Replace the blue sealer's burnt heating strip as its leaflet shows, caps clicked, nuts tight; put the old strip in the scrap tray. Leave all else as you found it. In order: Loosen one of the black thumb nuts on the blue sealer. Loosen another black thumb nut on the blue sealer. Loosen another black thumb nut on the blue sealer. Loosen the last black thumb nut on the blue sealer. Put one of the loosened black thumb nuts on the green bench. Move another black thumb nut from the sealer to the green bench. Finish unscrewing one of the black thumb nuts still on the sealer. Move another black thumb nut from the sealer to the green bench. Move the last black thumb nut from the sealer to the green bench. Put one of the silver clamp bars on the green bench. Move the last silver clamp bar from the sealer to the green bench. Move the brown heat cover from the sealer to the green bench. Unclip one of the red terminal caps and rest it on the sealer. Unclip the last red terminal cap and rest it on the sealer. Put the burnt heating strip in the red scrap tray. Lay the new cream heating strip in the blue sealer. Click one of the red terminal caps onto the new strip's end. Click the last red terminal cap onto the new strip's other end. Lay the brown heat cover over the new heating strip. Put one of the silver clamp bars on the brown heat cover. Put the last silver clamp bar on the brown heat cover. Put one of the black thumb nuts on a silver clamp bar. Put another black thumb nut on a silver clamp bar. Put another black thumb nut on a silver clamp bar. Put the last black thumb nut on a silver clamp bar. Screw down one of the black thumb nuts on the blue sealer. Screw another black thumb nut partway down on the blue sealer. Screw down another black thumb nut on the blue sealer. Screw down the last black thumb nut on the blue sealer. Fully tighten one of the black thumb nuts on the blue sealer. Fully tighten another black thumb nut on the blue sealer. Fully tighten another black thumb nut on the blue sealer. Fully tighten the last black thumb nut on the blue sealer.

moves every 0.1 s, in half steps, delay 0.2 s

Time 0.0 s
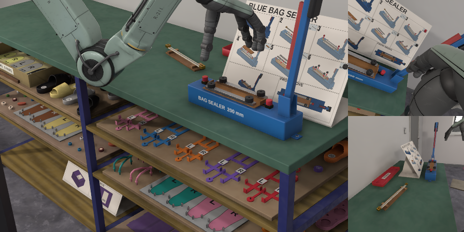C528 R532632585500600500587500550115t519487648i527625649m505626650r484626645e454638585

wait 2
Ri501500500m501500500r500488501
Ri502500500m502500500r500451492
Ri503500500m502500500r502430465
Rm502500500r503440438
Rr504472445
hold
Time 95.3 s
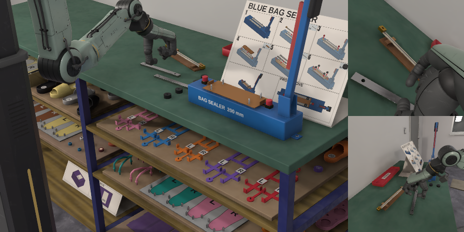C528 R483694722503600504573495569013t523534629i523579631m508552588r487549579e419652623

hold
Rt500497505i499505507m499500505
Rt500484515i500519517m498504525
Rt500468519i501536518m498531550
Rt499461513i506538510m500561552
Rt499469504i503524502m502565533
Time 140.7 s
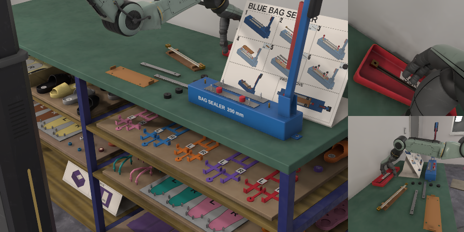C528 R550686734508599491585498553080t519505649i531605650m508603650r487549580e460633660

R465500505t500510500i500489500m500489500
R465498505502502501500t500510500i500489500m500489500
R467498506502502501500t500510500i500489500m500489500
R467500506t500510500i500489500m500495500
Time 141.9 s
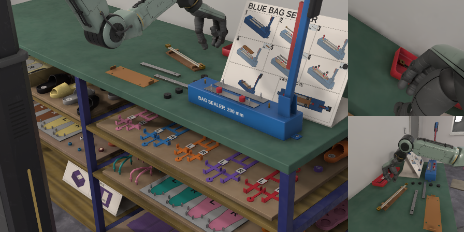C528 R527685738504600495586499551023t519533648i531576650m508576650r487548579e447641656

R465504505i500501500m500501500r500500501
R465502505502500501500
R465504505503500503500
R467506506
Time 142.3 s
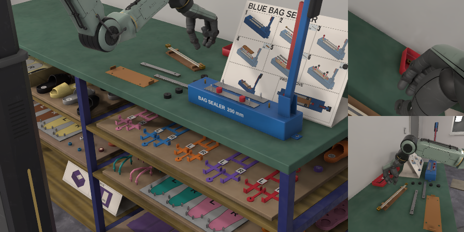C528 R519686740503600496586499550018t520537648i531575649m508575650r487549579e443642655

R468506505500502503500
R468508505502502504500
R469510506
R473512504502500501500
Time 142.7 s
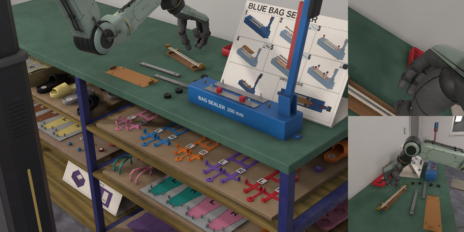C528 R512687741502600498587499549020t520537649i531575650m508575650r487548580e439644653

R477512502502502501500
R483514502
R490514502502500501500
R496512502
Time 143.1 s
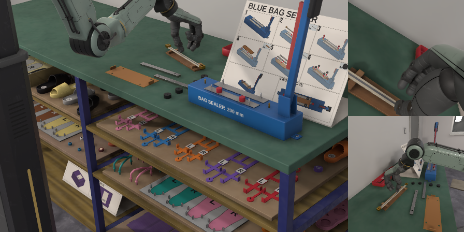C528 R505689742501600499587500549020t520537649i531575650m508575650r487548580e436645651

R497508500
R500504500
hold
R500500500
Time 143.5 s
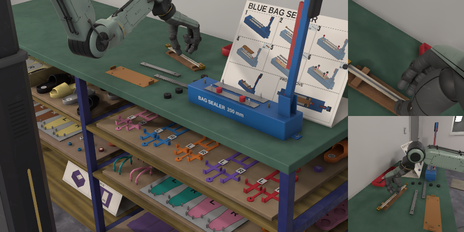C528 R504692743500600500587500549020t520537649i531575650m508576650r487548580e436646651

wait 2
R500500500
R500508500
R500518500
R500520500
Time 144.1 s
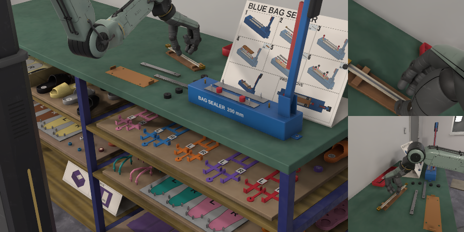C528 R504692743500600500587500549020t520537649i531575650m508576650r487548580e436646651

R500518500t500501500i500499500m500499500
R500512500t500505500i500496500m500495500
R500506500
Rt500504500i500496500m500495500
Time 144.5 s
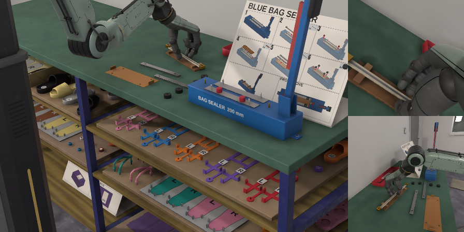C528 R504696743500600500587500549020t520537649i531575650m508575650r487548580e435646650

Rt500505500i500496500m500495500
Rt500499500i500496500m500495500
Rt500499500i500495500m501500500
Rt500503499i499500500m500499499
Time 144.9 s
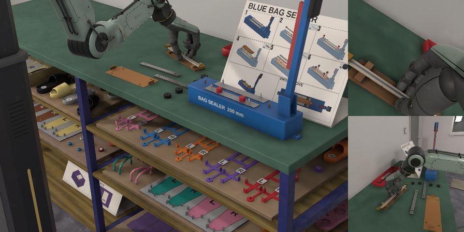C528 R504697743500600500587500549011t520540649i531570650m508570650r487548580e435646650

Rt500509498i499499499m500498499r500500499
Rt501513497i499498499m499495498r500500496
Rt501514496i500495498m499494498
R501498498r500500496
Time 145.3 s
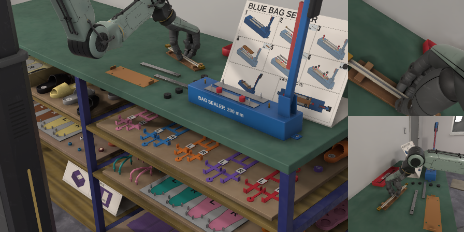C528 R504697743500600500587500549009t519540649i530569650m508568650r487548580e435646650

R503494500i499495498r500500497
R502484501m500494497r500500497
R500474500t501511497r500500497
R503458490r500501497
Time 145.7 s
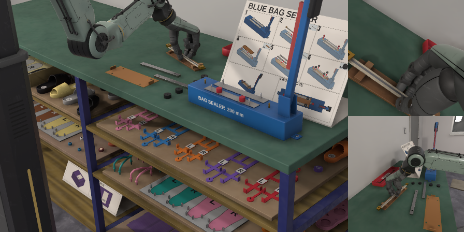C528 R504696742500600500587500549007t520542649i531569650m508568650r487548575e435646650

R509442474500498500500
R519438448500494500500r500501497
R528444425500494500500
R533456408499494502500r500501497
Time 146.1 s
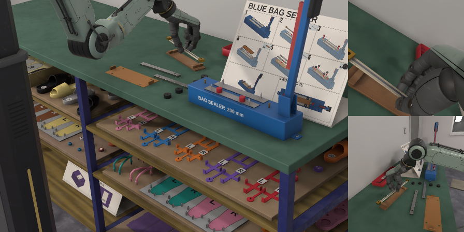C528 R505687740500600500587500549007t520542649i530569650m508568650r487549571e436646649

R534468404499494502500
R536476403500494500500
R537482401500494500500r500501499
R535486400497494500500
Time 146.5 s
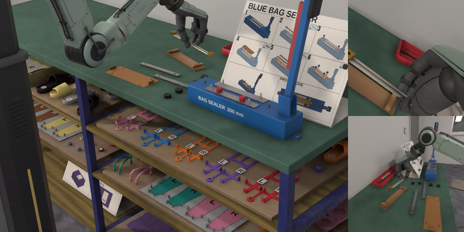C528 R512677721500600501584500554007t520542649i530569650m508568650r487550568e435649640

R535488400497494500500
R537492401499494502500
R537494401500494500500
R535498400498494499500
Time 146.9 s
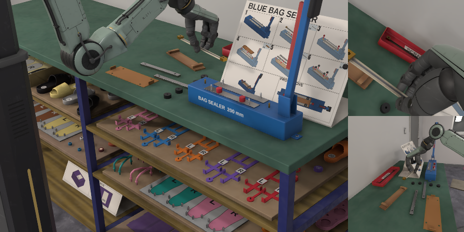C528 R519673698500600500582500558007t520542649i530569650m508568650r487551567e433650631

R535500400497494500500
R537502401497494500500
R537504401498494499500
R537506401500494500500
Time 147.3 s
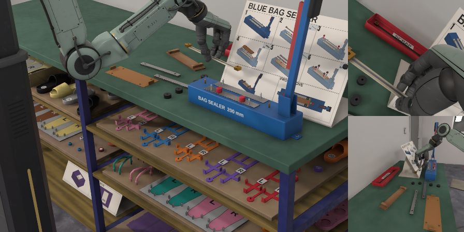C528 R527673676500600500579500562007t520542649i530569650m508568650r487551567e433651626

R537510401499494502500
R537514401497494500500
R533520406498494499500
R527526426498494499500t500511496
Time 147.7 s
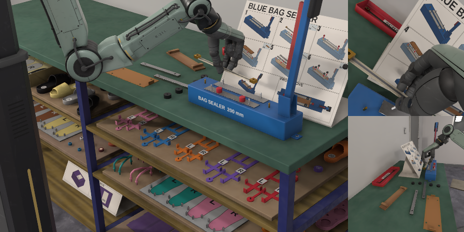C528 R535674653500600501575500566007t520542649i530569650m508568650r487551567e437650622

R516528451
R509518476
hold
hold
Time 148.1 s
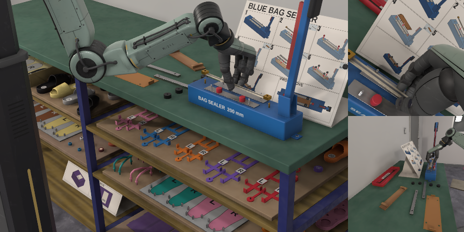C528 R541680637500600501572500569007t519542648i530569650m508568650r487551567e441649618

R499500502
R500500500500498500500
R500500500
hold
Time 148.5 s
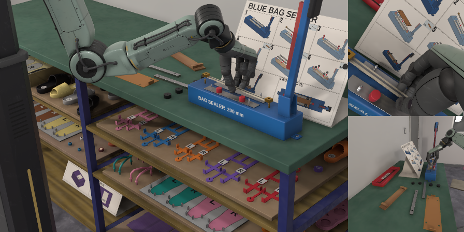C528 R541680636500600500573500569007t519542648i530569650m508568650r487551567e441649618

hold
R499504502498498499500
R497508503498496499500
R499508502
